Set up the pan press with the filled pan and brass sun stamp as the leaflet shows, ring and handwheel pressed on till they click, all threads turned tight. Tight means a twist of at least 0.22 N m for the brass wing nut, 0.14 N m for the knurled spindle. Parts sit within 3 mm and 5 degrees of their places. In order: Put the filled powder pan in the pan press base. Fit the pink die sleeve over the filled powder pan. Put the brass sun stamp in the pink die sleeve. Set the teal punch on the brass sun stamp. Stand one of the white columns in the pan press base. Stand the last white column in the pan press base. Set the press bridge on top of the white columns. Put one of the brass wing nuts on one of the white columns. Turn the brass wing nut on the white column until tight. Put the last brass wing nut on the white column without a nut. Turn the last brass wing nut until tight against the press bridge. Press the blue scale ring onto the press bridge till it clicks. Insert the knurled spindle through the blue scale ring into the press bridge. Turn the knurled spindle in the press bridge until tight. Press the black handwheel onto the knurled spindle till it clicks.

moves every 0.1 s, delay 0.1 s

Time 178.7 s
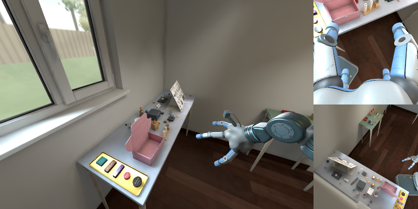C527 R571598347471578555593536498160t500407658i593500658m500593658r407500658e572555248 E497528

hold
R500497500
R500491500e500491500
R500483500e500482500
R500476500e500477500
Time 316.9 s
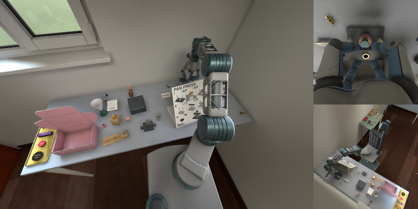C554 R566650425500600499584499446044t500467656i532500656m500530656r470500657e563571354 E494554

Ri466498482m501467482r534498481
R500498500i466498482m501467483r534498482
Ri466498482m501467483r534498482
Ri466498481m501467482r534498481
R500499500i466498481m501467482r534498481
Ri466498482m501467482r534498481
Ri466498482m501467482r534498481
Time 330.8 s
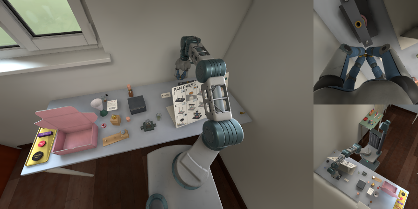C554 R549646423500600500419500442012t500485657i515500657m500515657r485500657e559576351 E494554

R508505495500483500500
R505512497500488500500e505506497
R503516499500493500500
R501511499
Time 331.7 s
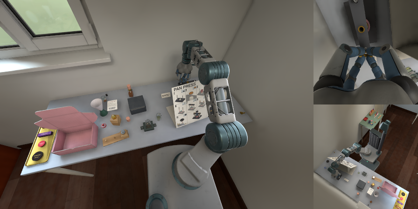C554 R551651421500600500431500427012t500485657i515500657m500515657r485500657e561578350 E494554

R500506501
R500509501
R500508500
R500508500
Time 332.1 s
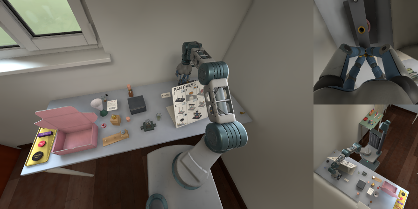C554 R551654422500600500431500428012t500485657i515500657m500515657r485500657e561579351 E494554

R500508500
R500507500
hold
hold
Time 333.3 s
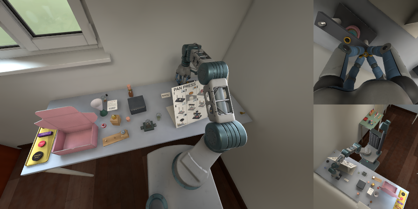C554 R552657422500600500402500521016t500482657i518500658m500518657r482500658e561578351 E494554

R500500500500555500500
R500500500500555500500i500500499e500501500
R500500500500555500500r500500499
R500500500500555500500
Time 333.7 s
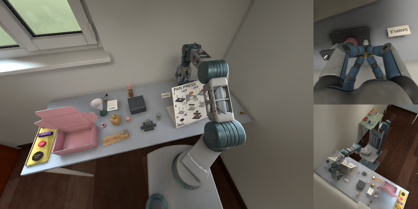C554 R551657422500600500438500579016t500482657i519500657m500518657r482500658e560577351 E494554

R500500500500555500500
R500499500500554501500i499500500
R500499500500554501500r501500500
R500499500500555500500
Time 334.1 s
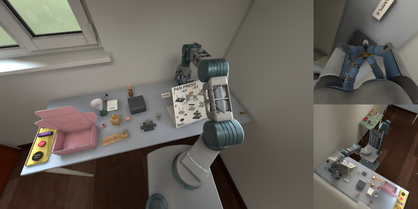C554 R551657422500600500522500597016t500482657i519500658m500518657r481500657e560575352 E494554

R500500500499555500500r502500500e499498501
R500500500500555500500
R500500500500555500500i498500500
R499500500500555500500r502500499e499499501
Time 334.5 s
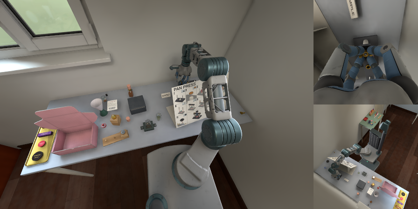C554 R551657422500600500580500560016t500482657i519500658m500518657r482500658e559574352 E494554

R500500500500555500500i498500499
R500500500500554500500
R500500500500554500500
R500500500500555500500r502500499
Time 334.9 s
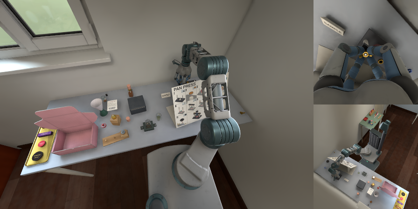C554 R552657422500600500599500486017t500482657i518500657m500518657r482500658e559573352 E494554

R500499500500555500500e500499500
R500499500500555500500
R500500500500555500500r503500499
R499500500500551500500
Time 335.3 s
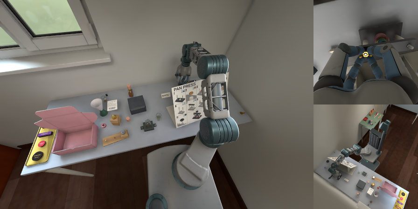C554 R552657422500600500551500414017t500482657i518500657m500518657r482500657e558572353 E494554

R499500500500533500500
R500499500r502500499
hold
hold
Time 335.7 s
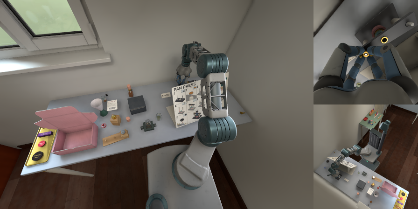C554 R551657422499600500533500406017t500482657i518500657m500518657r483500657e558571353 E494554

R500494500
R500488500
R500486500
R500488500500497500500
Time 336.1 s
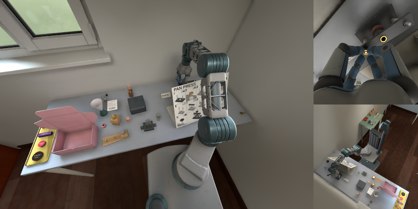C554 R552652422499600500534500406017t500482657i517500657m500518657r484500657e558569352 E494554

R500494500500478500500i501500500r499500500
R500498500500458500500r498500501e503505499
R500500500500448500500m500501500
R501500500500447500500t500499500
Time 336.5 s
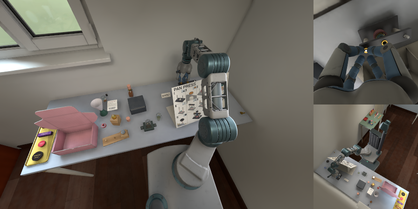C554 R552651422500600500574500433017t500482657i518500657m500518657r483500657e558570351 E494554

R500500500500446500500r499500500
R499500500500446500500r499500500
R500500500500446500500e502504499
R500500500500446500500
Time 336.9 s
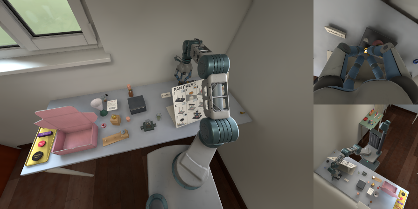C554 R551651422500600500600500505018t500481657i518500657m500519657r482500657e559571351 E494554

R500500500500446500500
R500500500500446500500e502505499
R500500500500446500500
R501500500500446500500
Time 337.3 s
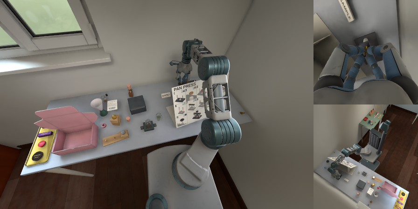C554 R551651422500600500567500574018t500481657i518500657m500519657r482500657e559573351 E494554

R500500500500446500500
R499500500500446500500e502505498
R500500500500446500500
R501500500500446500500
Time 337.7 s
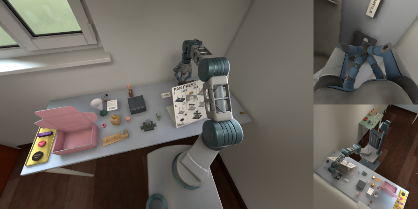C554 R552651422500600500495500600018t500481657i518500657m500519657r482500657e560575351 E494554

R500500500500446500500
R500500500500446500500e502505500
R500500500500446500500
R500500500500446500500
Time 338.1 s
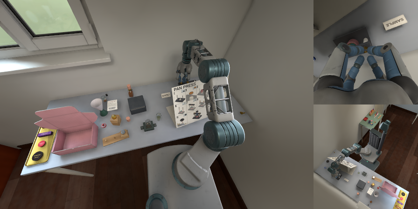C554 R552651422500600500426500567018t500481657i518500657m500519657r482500657e561576351 E494554

R499500500500446500500
R500500500500446500500e501505500
R500500500500446500500
R500501499500450500500
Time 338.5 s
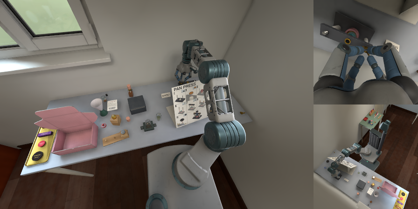C554 R551651422500600500401500486018t500481657i518500657m500519657r482500657e561577351 E494554

R499506500500468500500
R500513500500488500500
R500514500
R500511500500504500500
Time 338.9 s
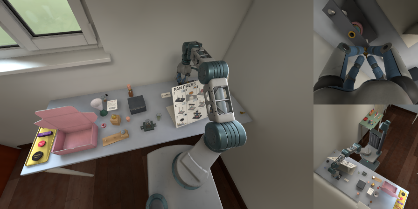C554 R551655422500600499406499467019t500481657i518500657m500519657r482500657e561579351 E494554

R500505500501522500500
R500502500500542500500e501501499
R500500500500553500500m500499500
R500500500500555500500t500501500
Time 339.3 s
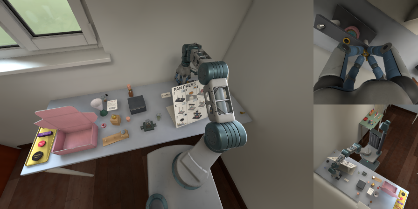C554 R551657422500600500404500526019t500481657i518500657m500519658r482500657e561579351 E494554

R500500500500555500500
R500500500500555500500e499499502
R500500500499555500500t500501500
R500500500499555500500m500499500
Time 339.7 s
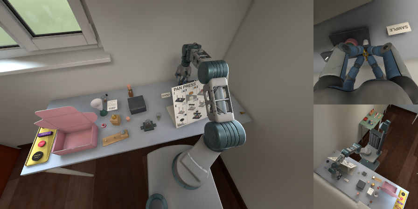C554 R551657422500600500443500582019t500481658i518500657m500519658r482500657e560578352 E494554

R500500500500555500500
R500500500500555500500e500498500
R500500500500555500500
R500500500500555500500
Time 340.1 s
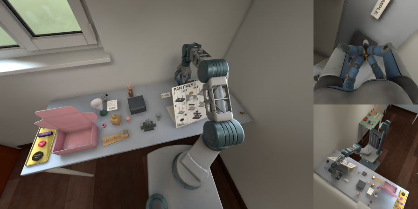C554 R551657422500600500529500596019t500481658i518500657m500519658r482500657e560576352 E494554

R499500500500555500500m500498499
R499500500500555500500t500501499e499498501
R500500500500555500500
R500500500500555500500
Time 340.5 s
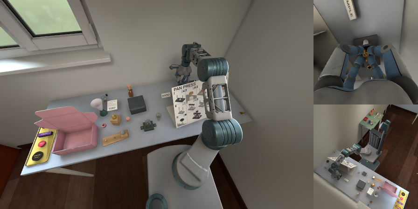C554 R551657422500600500584500555018t500482657i518500657m500518658r482500657e559575352 E494554

R500499500500555500500t500501500
R500500500500555500500e499497500
R500500500500555500500
R500499500500555500500
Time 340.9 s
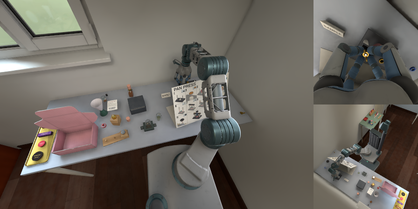C554 R551657422500600500598500478018t500482657i518500657m500519658r482500657e559573352 E494554

R500499500500555500500e500498499
R500500500500555500500
R500500500500555500500m500498499
R499500500500551500500
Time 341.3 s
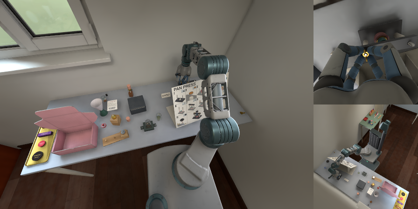C554 R551657422499600500545500410018t500482657i518500657m500519658r482500657e558572352 E494554

R500500500500533500500
hold
hold
hold
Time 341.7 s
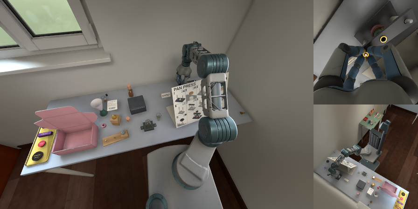C554 R552657422499600500526500403018t500482657i518500657m500519658r482500657e558571353 E494554

R500493500m500498499
R500488500
R500486500
R500489500500497500500t500500499
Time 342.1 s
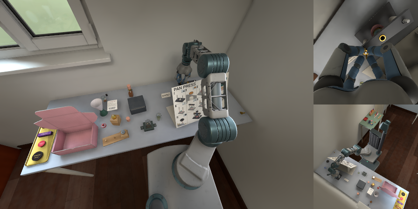C554 R552653422499600500526501404016t500482657i518500657m500518657r482500657e558570352 E494554

R500493500500479500500t500499500m500500499e502502499
R500498500500459500500m500501500e503505500
R500500499500448500500m500501501
R500500500500446500500m500501501
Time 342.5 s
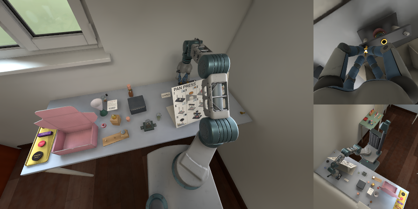C554 R551651422499600500569501427017t500481657i518500657m500518657r482500657e559571351 E494554

R500500500500446500500
R500500500500446500500
R500500500500446500500e502505499
R500500500500446500500
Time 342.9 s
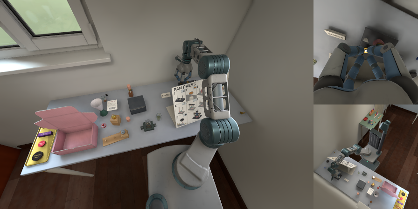C554 R551651422500600500600500497018t500481657i518500657m500518657r482500657e559572351 E494554

R500500500500446500500
R499500500500446500500
R500500500500446500500e502505499
R501500500500446500500
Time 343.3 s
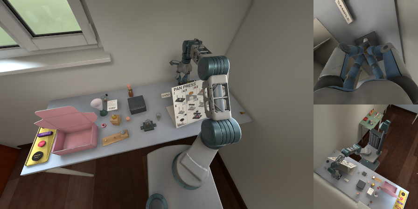C554 R551651422500600500572500569018t500481657i518500657m500518657r482500657e560573351 E494554

R501500500500446500500
R500500500500446500500
R499500500500446500500e502506499
R500500500500446501500
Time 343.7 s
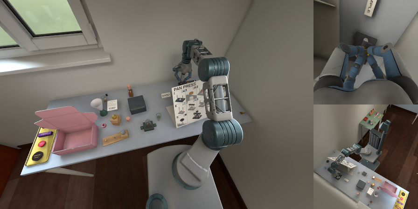C554 R552651422500600500503500600018t500481657i518500657m500518657r482500657e560575351 E494554

R500500500500446500500
R500500500500446500500
R499500500500446500500
R501500500500446500500e502506498
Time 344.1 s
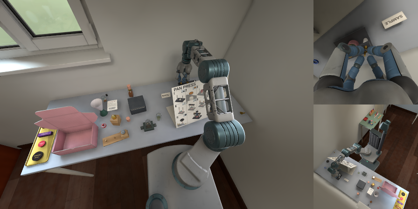C554 R551651422500600500431500572018t500481657i518500657m500518657r482500657e561576351 E494554

R500500500500446500500
R500500499500446500500
R499500500500446500500
R500501500500450500500
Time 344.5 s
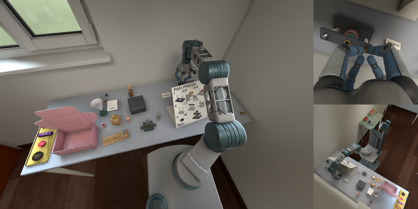C554 R552651422500600500400500503018t500481657i518500657m500518657r482500657e561578351 E494554

R500506500501468500500
R500512500501487500500
R500514500e501508501
R500511500500504500500
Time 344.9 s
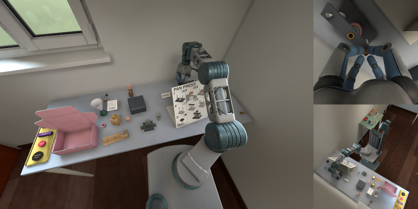C554 R552656422500600500403500474018t500481657i519500657m500518657r481500657e561580351 E494554

R500506500500522500500
R500502500500541500500
R500500500500552500500i499500500
R500500500500554500500e499499501
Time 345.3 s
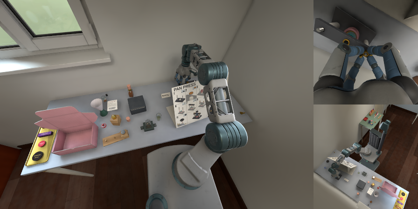C554 R552657422500600500405500532018t500481657i519500657m500518657r481500657e561579351 E494554

R500500500500554500500i499500501
R500500500500553500500
R500500500500553500500r501500500
R500500500500554500500
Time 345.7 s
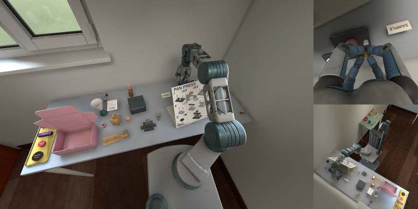C554 R552657422500600500455500589018t500481657i519500658m500518657r481500658e560577351 E494554

R500500500500554501500i499500499e502500500
R500500500500554501500
R500500500500553500500
R499500500499553500500
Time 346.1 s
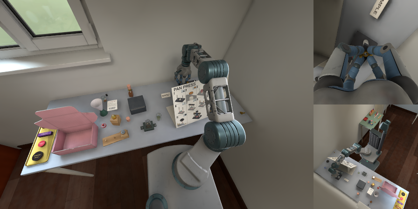C554 R551657422500600500521500598018t500481657i519500658m500518657r481500658e560577351 E494554

R500500500500554500500
R500500500500554500500r502500499e500500500
R500500500500553500500
R500500500500553500500
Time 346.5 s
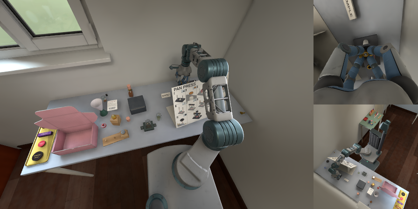C554 R551657422500600500583500555018t500481657i519500658m500518657r481500658e560576352 E494554

R500500500500554500500i498500499r502500499
R500500500500554500500
R500500500500554500500
R499500500500553500500r502500499e499498500
